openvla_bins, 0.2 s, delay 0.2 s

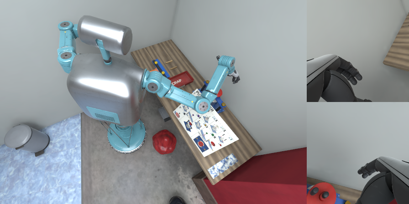R 502 -145 985, -7 48 88, 100 0 7, 96, tips 15 -12 123, 21 106 124, 4 106 125. L -290 -434 1137, -8 43 90, 7 90 -43, 46, tips 16 -16 125, 22 -77 125, 4 -77 125. Base. Camera 1107, 8 -46 -88

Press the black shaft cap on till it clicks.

done
